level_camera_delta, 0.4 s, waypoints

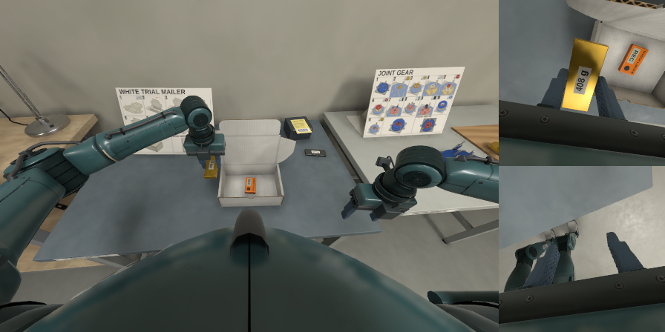R 306 440 192, 1 100 0, 100 -1 -8, 68. L -130 431 370, -1 100 7, 100 1 3, 40. Base. Head 0 50. Camera 601, 0 77 64, 100 0 0

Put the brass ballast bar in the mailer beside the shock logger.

R500500500 L574561503500500500490 B500500500
